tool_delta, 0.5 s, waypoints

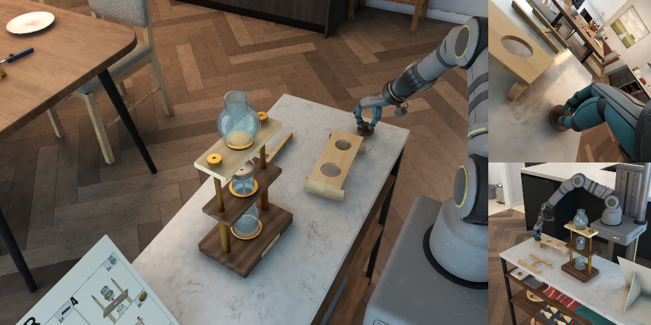R 295 813 989, 0 100 0, -83 0 56, 11, tips 13 29 105, 18 51 105, 3 53 106. Base. Camera 843, -4 69 73, 100 5 0

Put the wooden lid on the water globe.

R504501483500500501489t501510497i499492498m500495498 B500500500
